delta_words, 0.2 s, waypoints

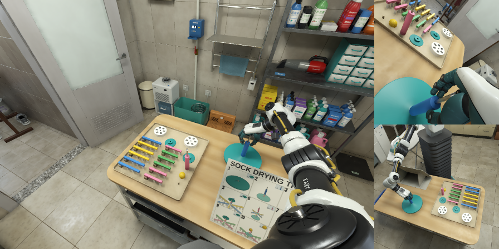R 315 652 578, 0 100 0, -90 0 43, 27, tips 15 26 124, 24 67 125, 6 68 125, -10 40 66, -21 39 60. Base. Head -30 42. Camera 790, 0 67 74, 100 0 0

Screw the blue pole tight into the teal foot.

R right 1 down 1 tipaway 0 close 9t500505500i500496500m500495500l499500499 B500500500
